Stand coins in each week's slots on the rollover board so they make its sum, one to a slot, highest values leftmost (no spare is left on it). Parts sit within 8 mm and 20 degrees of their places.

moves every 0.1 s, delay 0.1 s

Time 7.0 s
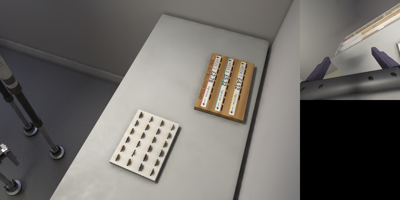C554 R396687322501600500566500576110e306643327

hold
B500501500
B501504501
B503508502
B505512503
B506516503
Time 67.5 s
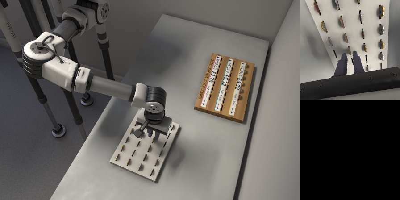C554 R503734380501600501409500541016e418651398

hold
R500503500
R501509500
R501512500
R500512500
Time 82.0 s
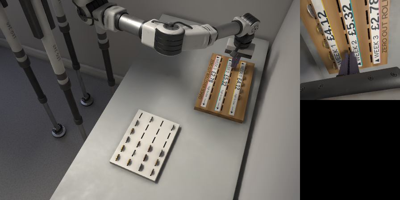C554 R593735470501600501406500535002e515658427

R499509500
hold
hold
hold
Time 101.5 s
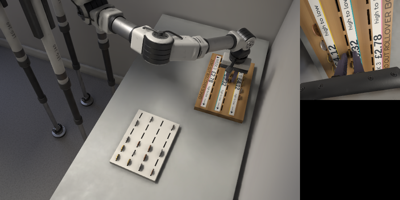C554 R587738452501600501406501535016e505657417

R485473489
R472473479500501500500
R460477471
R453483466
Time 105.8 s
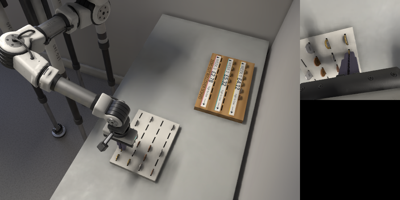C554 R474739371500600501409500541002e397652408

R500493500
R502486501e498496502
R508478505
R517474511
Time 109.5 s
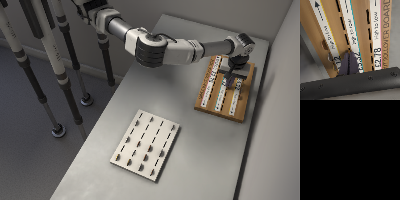C554 R584736443501600501406501535002e500656413

R500506500
R500502500
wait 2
R500500500500500500514
hold
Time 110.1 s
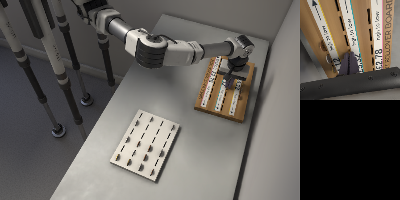C554 R584738443501600501406501535002e500657413

hold
hold
hold
hold
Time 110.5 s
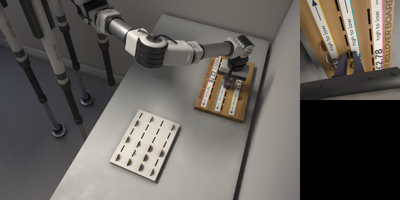C554 R584738443501600501406501535016e500657413

R500496500
R500490500
R496482497
R490475491
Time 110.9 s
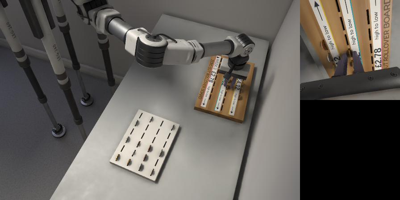C554 R584736443501600501406501535016e500656413

R479474482
R466477472500501500500
R456484464e453488475
R450490459500502500500
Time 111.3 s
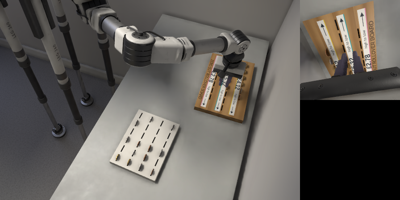C554 R575727437501600501407501536016e491650408

R448496458
R447500457500502501500
R448504458
R448507457500501501500
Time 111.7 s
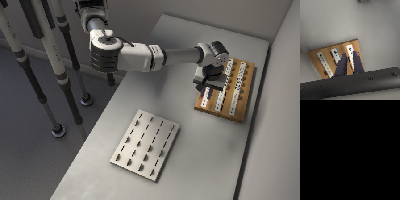C554 R554724420502600501407501538016e468646399

R449509459500501501500
R452511461500502500500
R459513467
R467514473500501501500
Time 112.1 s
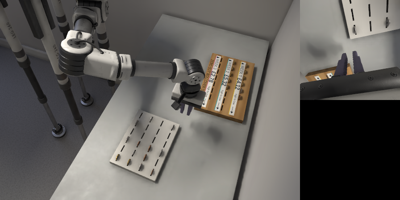C554 R531729401501600501408501540016e446646395

R476514481500501501500
R485512488
R492509494
hold
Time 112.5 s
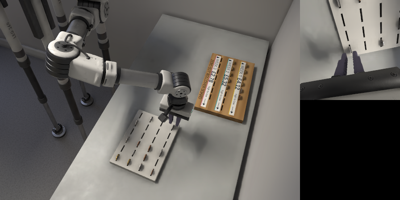C554 R522734394501600501409500541016e436648395

hold
hold
R500505500
R500511499e501509498
R500513500
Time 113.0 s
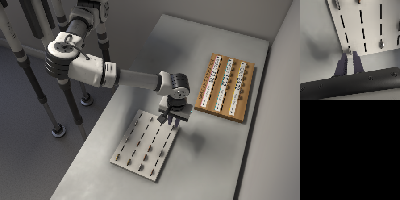C554 R522735394501600500409500541016e436648395

R500510500
R500506500
hold
hold
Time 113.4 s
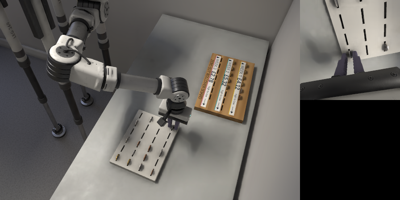C554 R522739394501600501409500541016e436652395

hold
R500500500500501500484
hold
R500500500500500500500
hold
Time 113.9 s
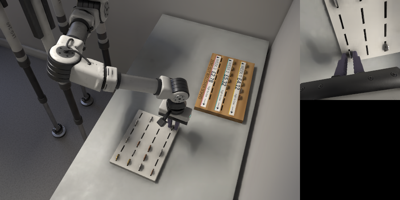C554 R522739394501600501409500542013e436652395

hold
hold
R500496500
R500490500
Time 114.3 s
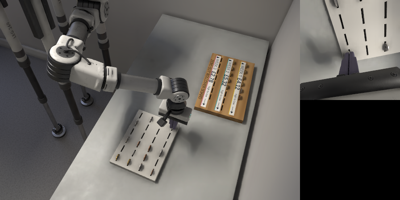C554 R522739394501600501409500541001e436652395

R504482503
R511475508
R523473516500499500500
R534477524
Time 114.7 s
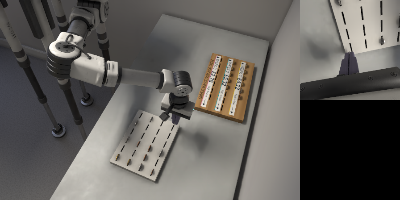C554 R525731396501600500409500541001e437648395

R542483530500499500500
R545489531500498500500
R546493532
R546496533
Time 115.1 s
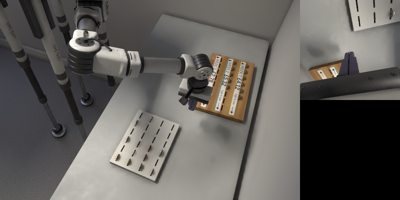C554 R542725407501600501408500539001e452645396

R546499533500499500500
R546502532500498500500
R546504532500498499500
R546507532500498499500
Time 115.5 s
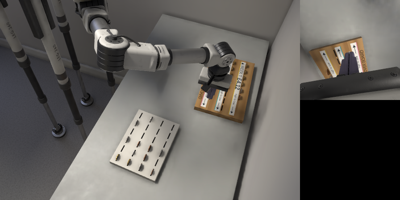C554 R559725419500600501407500538001e472646400

R542509530
R535512525500499500500
R525512518
R516511511500499499500
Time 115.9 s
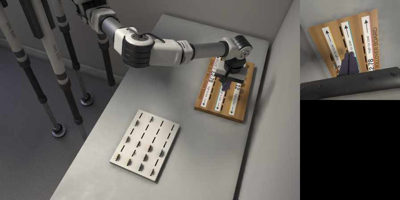C554 R576728431500600501407500536001e490651407

R508508505
R503504502
hold
hold
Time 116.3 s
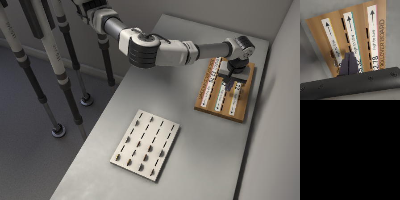C554 R580731434501600501406501535001e495653409

hold
R500506499e501507499
R500512499
R500515499
R500512500
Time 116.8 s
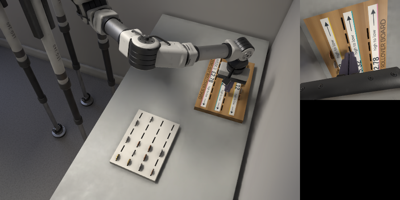C554 R580734434501600501406501535001e495655409

R499510501
R500508500
R500505500
hold
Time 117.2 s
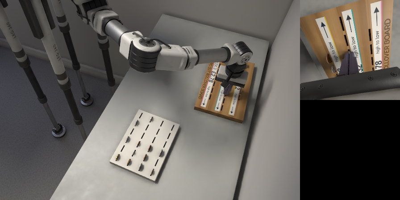C554 R580738434501600501406501535001e495658409

hold
hold
R500500500500500500515
hold
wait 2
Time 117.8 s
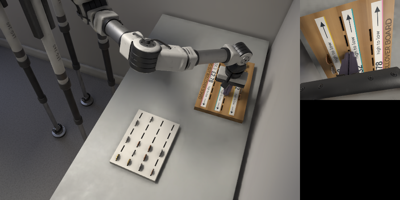C554 R580739434501600501406501535001e495658409

hold
hold
R500499499
R500493499
R499486499
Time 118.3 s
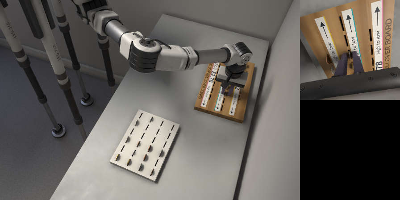C554 R580738434501600501406501535016e495658409

R492478497
R482473494
R467474487500501500500
R454478482
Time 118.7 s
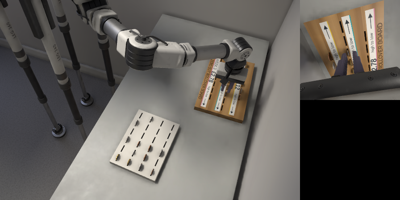C554 R577730433501600501406501535016e491653407

R446485479
R443490478500501501500
R442495478
R442498477500501501500
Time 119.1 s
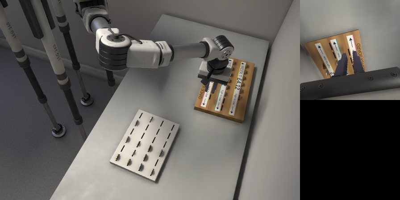C554 R556724425501600501407501536016e471645400

R442500477
R442502478500502500500e439497496
R442504478
R442505478
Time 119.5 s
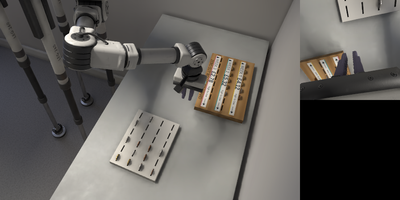C554 R532723416501600500407501538016e446642397

R442507477500501501500
R443509478
R444511479501501501500
R447513480501501501500
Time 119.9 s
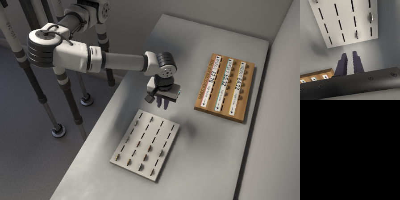C554 R509726407501600500408501539016e422641400

R456514483
R466514487500501500500
R477513491
R486510494
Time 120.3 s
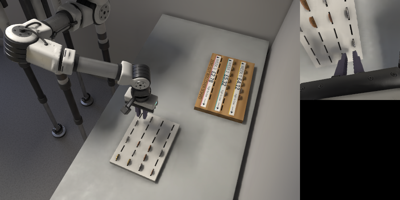C554 R490732400501600501409500540016e405643406

R493506498
hold
R500500500
hold
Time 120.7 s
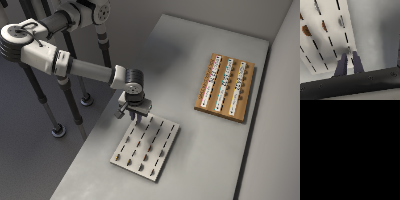C554 R486734399501600501409500541016e402644407

R501501500
R500505499
R500510499
R500512500
R500511500
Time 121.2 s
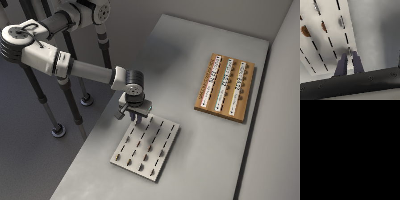C554 R486736398501600501409500541016e402645407

R500506500
hold
hold
R500500500
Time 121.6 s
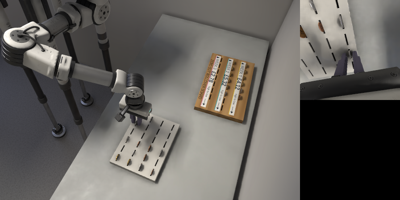C554 R486739399501600501409500541016e403646406

R500500500500501500484
hold
hold
hold
hold
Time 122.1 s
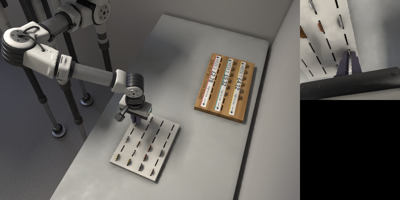C554 R486739399501600501409500542009e403646406

hold
R500499500
R500493500
R502486500
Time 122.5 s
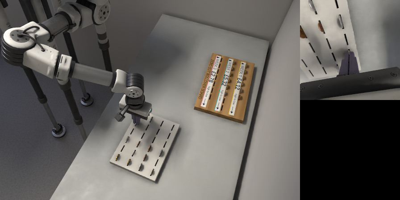C554 R486739399501600501409500542001e403646406

R509478502
R519474506500499500500
R535474510
R548478514500499500500
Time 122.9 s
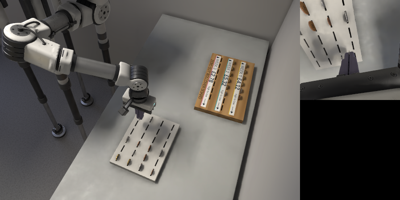C554 R490731400501600501409500541001e405642406

R559484518500498500500e555498481
R564488520e562502482
R566493520500499500500
R567495520500499500500
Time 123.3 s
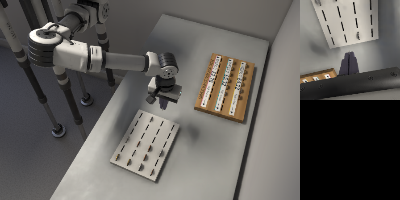C554 R516723407500600501408500539001e425641399

R567499520
R567501521500499499500
R566504520500499499500
R565506520500498499500
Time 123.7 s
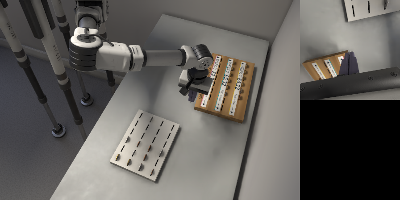C554 R543723416500600501407500538001e453643397

R562509518
R556511517500499500500
R546512513
R535513510500499499500
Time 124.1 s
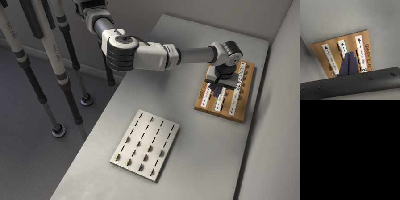C554 R568726423500600501407500536001e479648402

R523513506499499499500
R514511504
R507506501
hold
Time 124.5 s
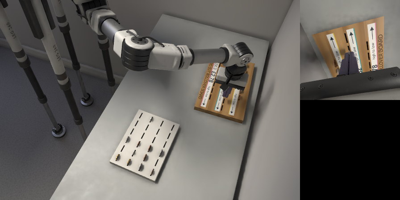C554 R577731426501600501406500535001e490653406

hold
hold
R500506500
R500512499
R500515500
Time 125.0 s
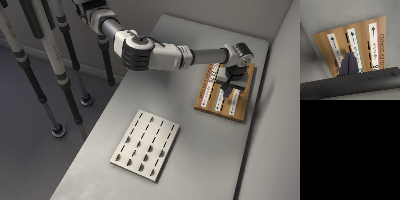C554 R577732425501600500406501535001e490654406

R500512500
R500510500
R500508499
R500505500
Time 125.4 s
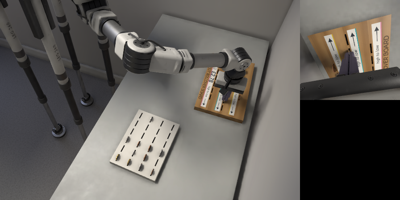C554 R577737425501600501406501535001e491656406

hold
hold
R500501500500500500515
hold
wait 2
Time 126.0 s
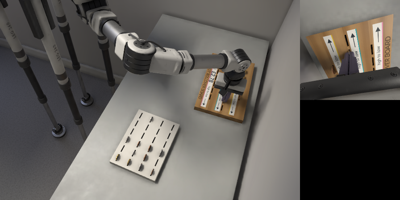C554 R577738425501600500406501535001e491657406

hold
hold
R500496500
R500489500
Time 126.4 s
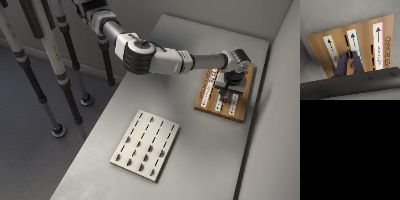C554 R577738425501600500406501535016e491657406

R496481497
R489475492
R477473484
R465476475501501500500e460487483
